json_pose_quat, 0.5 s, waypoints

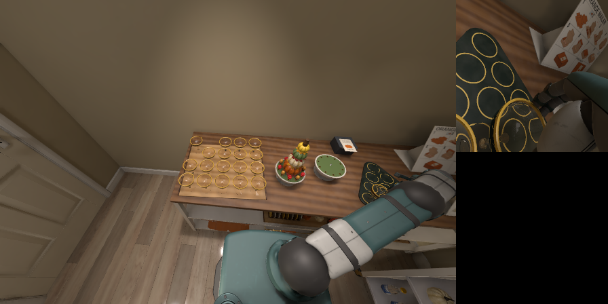R 447 -681 137, -13 -12 -98, 67 -74 0, 74, tips 16 1 124, 21 91 125, 4 91 125. Base. Camera 16 180 858, 63 6 -77, 10 -100 0
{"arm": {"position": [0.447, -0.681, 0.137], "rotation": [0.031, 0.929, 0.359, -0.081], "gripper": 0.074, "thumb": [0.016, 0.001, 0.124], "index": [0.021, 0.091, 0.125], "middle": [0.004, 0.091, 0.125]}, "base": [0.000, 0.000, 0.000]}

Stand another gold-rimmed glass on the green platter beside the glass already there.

{"arm": {"position": [0.447, -0.681, 0.132], "rotation": [0.032, 0.929, 0.359, -0.081], "gripper": 0.060, "thumb": [0.017, 0.020, 0.124], "index": [0.021, 0.077, 0.125], "middle": [0.004, 0.084, 0.125]}}
